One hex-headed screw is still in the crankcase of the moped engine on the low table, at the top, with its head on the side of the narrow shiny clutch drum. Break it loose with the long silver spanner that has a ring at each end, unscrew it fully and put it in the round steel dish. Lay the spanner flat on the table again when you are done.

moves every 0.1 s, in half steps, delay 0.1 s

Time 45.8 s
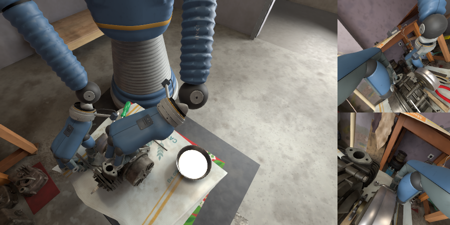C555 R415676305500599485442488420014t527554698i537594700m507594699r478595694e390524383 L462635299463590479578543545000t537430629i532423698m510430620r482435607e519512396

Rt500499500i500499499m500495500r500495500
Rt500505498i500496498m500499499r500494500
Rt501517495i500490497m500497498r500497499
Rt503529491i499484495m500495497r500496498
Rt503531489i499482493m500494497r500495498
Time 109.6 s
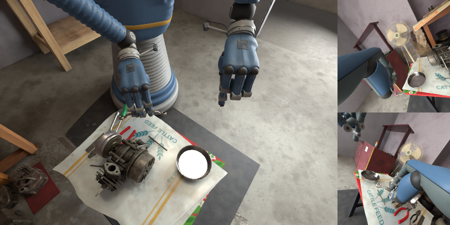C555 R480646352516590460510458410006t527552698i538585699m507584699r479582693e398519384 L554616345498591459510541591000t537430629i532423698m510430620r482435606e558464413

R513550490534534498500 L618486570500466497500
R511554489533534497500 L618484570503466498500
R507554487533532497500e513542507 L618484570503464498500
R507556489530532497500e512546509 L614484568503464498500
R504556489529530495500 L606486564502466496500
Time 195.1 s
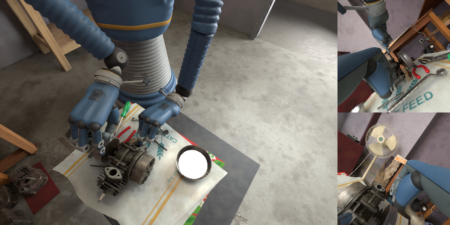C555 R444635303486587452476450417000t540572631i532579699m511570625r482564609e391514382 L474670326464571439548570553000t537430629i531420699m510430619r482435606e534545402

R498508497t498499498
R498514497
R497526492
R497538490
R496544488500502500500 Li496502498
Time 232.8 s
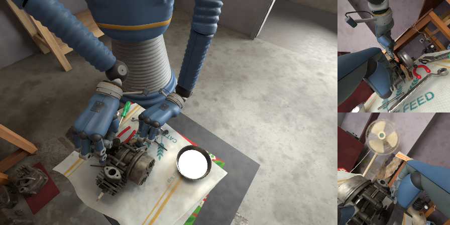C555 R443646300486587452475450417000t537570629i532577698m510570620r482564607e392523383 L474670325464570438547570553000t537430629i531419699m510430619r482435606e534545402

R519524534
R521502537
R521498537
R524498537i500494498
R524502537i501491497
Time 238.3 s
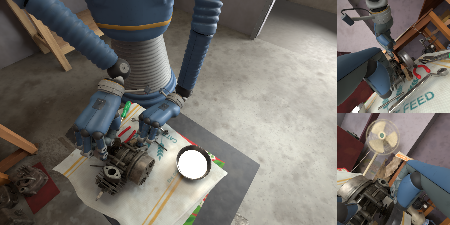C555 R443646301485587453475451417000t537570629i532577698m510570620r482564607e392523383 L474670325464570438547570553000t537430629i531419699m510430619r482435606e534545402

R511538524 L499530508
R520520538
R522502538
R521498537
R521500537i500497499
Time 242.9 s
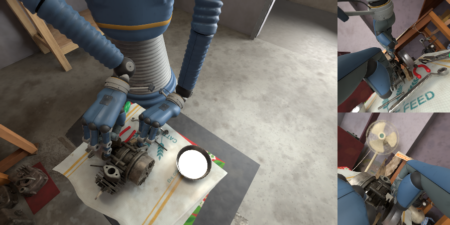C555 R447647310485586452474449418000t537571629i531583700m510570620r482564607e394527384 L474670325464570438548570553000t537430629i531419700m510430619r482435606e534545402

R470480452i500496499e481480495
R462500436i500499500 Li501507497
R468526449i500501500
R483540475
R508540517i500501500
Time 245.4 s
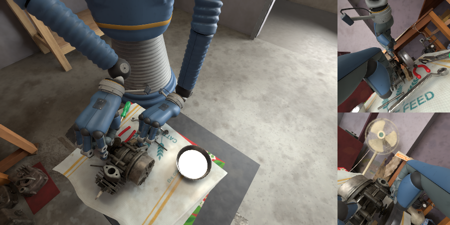C555 R443646302485587453474450417000t537570629i532577698m510570620r482564607e392524383 L474670325464570438547570553000t537430629i531419699m510430619r482435606e534546402

R525530549i499500500 L499530508
R534504560i500499500e524508504 Li501508497
R532486557i501496499e518492501
R519474531i501493498e500478497
R499474496i502488496e493474495
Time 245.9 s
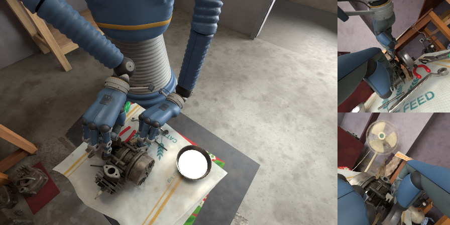C555 R447647310485586452474449418000t537571629i531582700m510570620r482564607e394526384 L474670325464570438548570553000t537430629i531419699m510430619r482435606e534545402

R472480451i500497499 L496530508
R462500436i500499500
R468524449i500501500
R483540475 L498530507
R506540518
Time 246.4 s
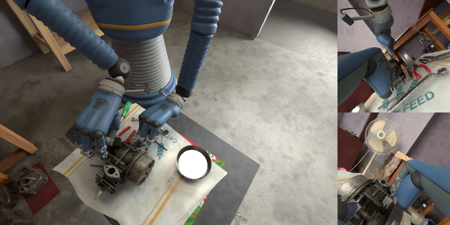C555 R443646302485587453474450417000t537571629i532576698m510570620r482564607e391524383 L474670325465570438547570553000t537430629i531419699m510430619r482435606e534546402

R525530549i500499500
R535504561i500500501 L499530508
R532486557i500499500
R518474529i501493498 Li501507497
R496476495i501492498 L496530508
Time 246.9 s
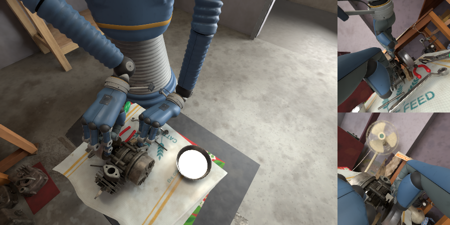C555 R447647310485586452474450418000t537571629i531580699m510570620r482564607e394526384 L474670325464570438548570553000t537430629i531419699m510430619r482435606e534545402

R472480451e481484495
R462500436i500499500
R469524451
R483540475
R508540517 Li501507497
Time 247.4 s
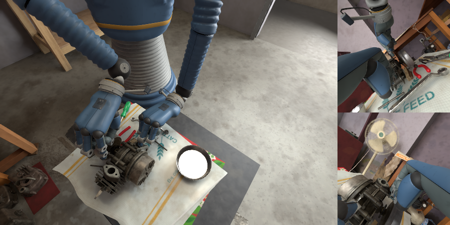C555 R443646302485587453474450417000t537570629i532577699m510570620r482564607e391524383 L474670325465570438548570553000t537430629i531419699m510430619r482435606e534545402

R527530547
R534504560 L497530510
R532486557
R519474531
R498474497i502491497 L496530508i501506497
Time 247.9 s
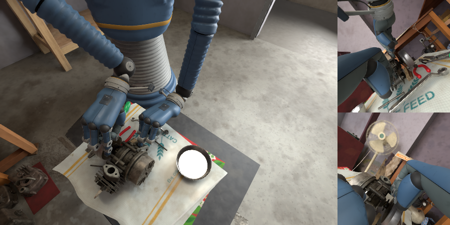C555 R447647310485586452474449418000t537571629i531580699m510570620r482564607e394526384 L474670325465570438548570553000t537430629i531419699m510430619r482435606e534545402

R470480452i500498499
R461498437i499500500e476494496
R468508449i500501501e480506498
hold
hold
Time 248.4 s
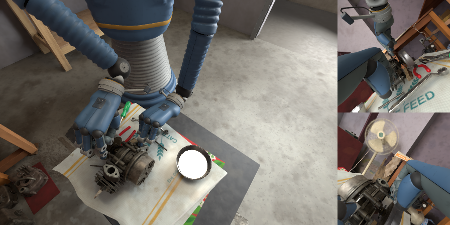C555 R442645302485587453474450417000t537570629i532577699m510570620r482564607e391523383 L474670325465570438548570553000t537430629i531419699m510430619r482435606e534545402

hold
hold
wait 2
R501522512500508500500
R507536525500514500500
R520536545500514500500
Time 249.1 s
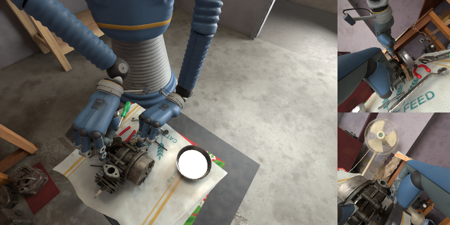C555 R442645302484587452473450418000t537570629i532577699m510570620r482564607e391524383 L474670325465570438548570553000t537430629i531419699m510430619r482435606e534545402

R530522555
R532510554
R530508548i501493498 Li501506498
R514492522i501492498
R491472489i501491497
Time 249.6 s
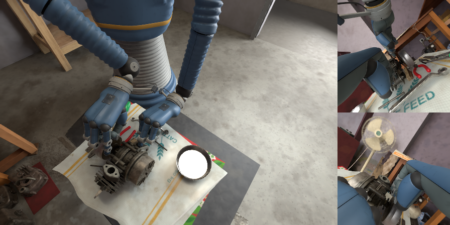C555 R447648311482586452468449420000t537571629i531583700m510570620r482564607e397528385 L474670325465570438548570553000t537430629i531419699m510430619r482435606e534545402

R470470455i501490497
R456482438i500498499
R467518455i500501500
R489542486i500501500
R517540525
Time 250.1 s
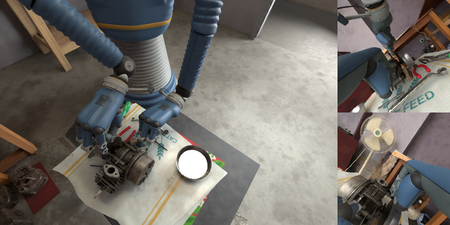C555 R442644305481587454468450419000t537571629i532575698m510570620r482564607e393525383 L474670325465570438548570553000t537430629i531419700m510430619r482435606e534545402

R533524548i500501501e526526507
R536512553i499504501 Li501507497
R531510547i500499500
R513490520i501493498
R491472489i501491498
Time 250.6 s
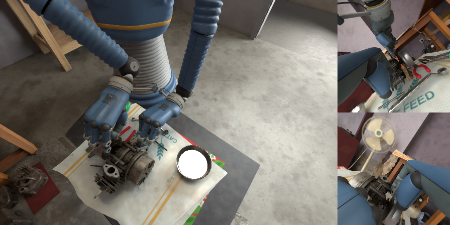C555 R447648311481586453468449420000t537571629i530588701m510570620r482564607e397529385 L474670325464570438548570553000t537430629i531419699m510430619r482435606e534546402

R470468455
R457484439i501494498
R468518456i500497499
R490542487i500499500
R517540525
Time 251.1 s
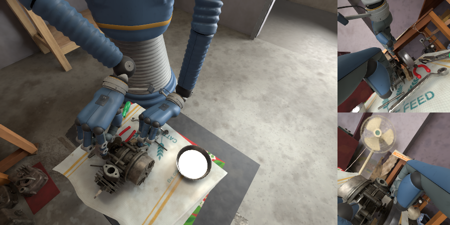C555 R442644305481587454468450419000t537570629i532577698m510570620r482564607e393525383 L474670325465570438548570553000t537430629i531419699m510430619r482435606e534545402

R531526547
R535512551
R530510548i501496499
R513492523i502489497
R491472492i502489497e485474494
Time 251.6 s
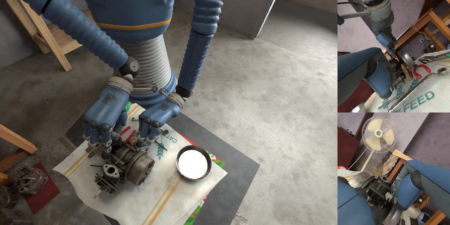C555 R447648311482586453468449420000t537571629i530585701m510570620r482564607e397528385 L474670325465570438548570553000t537430629i531419699m510430619r482435606e534545402

R471470457i501491497
R459484438
R467518455i500501500
R490542487
R515540526
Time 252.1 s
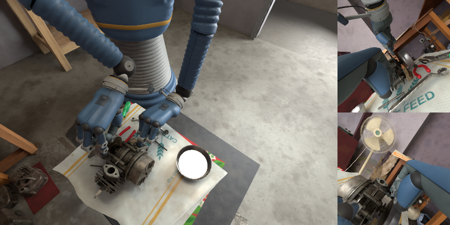C555 R442644305481587454468450419000t537570629i532576698m510570620r482564607e393525383 L474670325465570438548570553000t537430629i531419699m510430619r482435606e534545402

R533526548
R536514553i500501500
R534512550i500498500 L496530508
R513496523
R490472490i501494498
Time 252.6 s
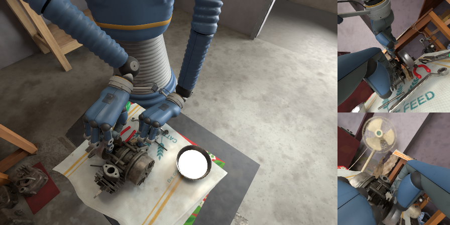C555 R447647311482586453468449420000t537570629i531582700m510570620r482564607e397528385 L474670325465570438548570553000t537430629i531419699m510430619r482435606e534546402

R469470458i500495499
R457484439i500497499e464482493
R470520455i500498500e482512499
R489542486
R514542524
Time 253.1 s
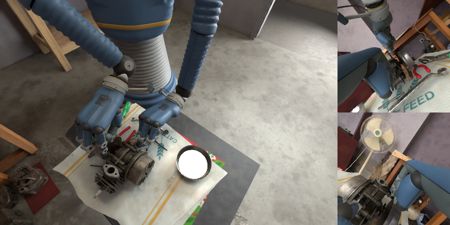C555 R442644305481587454468450419000t537571629i532577699m510570620r482564607e393525383 L474670325464570438548570553000t537430629i531419699m510430619r482435606e534546402

R530526548i500499500
R536514553i499504502
R533510548i500499500
R514492522i501492498
R491472489i501491498 Li501506498
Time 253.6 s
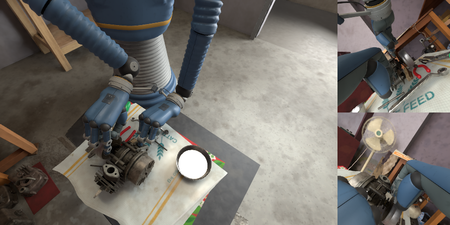C555 R447648312482586453468449420000t537571629i530586701m510570620r482564607e397529385 L474670325464570438548570553000t537430629i531419699m510430619r482435606e534546402

R468468456i502486496
R457482439i501495499
R468518456i500500501
R490542487
R517542525 Li501507497
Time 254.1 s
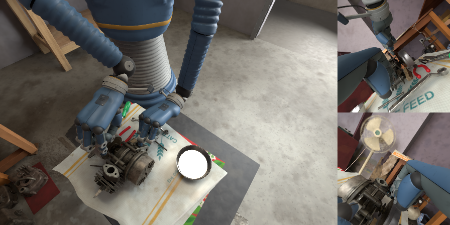C555 R442644305481587454468450419000t537571629i532577698m510570620r482564607e393525383 L474670325464570438548570553000t537430629i531419700m510430619r482435606e534546402

R533526548e525526509
R536512553i500497499
R531510547i501493498
R514492522
R491472489i501493498
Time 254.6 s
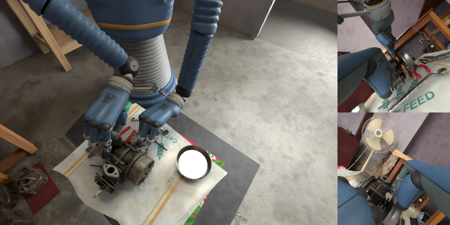C555 R447648312482586453468449420000t537571629i530584700m510570620r482564607e396529385 L474670325464570438548570553000t537430629i531419699m510430619r482435606e534546402

R469470458i501491497
R456484438i500498499
R467520455
R489542486i500502501
R515540526i500500501
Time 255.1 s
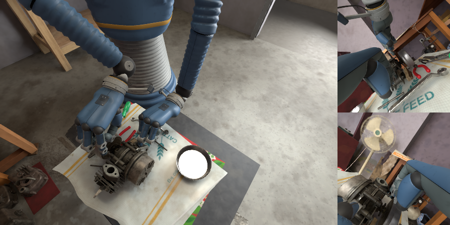C555 R442644305481587454468450419000t537571629i532576698m510570620r482564607e393525384 L474670325464570438548570553000t537430629i531419699m510430619r482435606e534546402

R533524548i500501500
R536512553i500499500
R533508548i500496499
R514490522
R493472491i501492498e482472494
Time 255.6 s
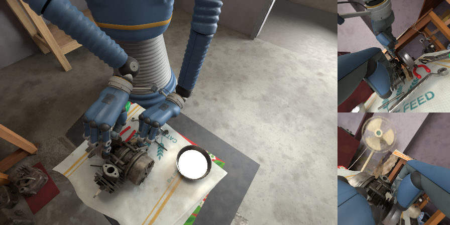C555 R446648312481586453468449420000t537571629i530587701m510570620r482564607e397528385 L474670325464570438548570553000t537430629i531419699m510430619r482435606e534545402

R470468455i502490497
R457482439i501496499
R467520455i500499500
R490544487
R514542524
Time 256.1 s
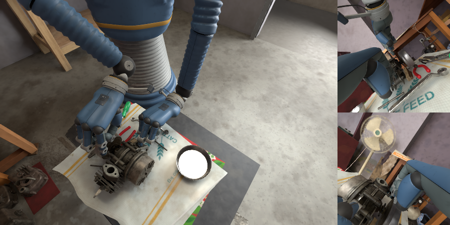C555 R442644305481587454468450419000t537571629i532577699m510570620r482564607e392525383 L474670325464570438548570553000t537430629i531419699m510430619r482435606e534546402

R533526548
R536512553i500498499
R534508547i501496499
R516490523i501494498
R491472489i501494498
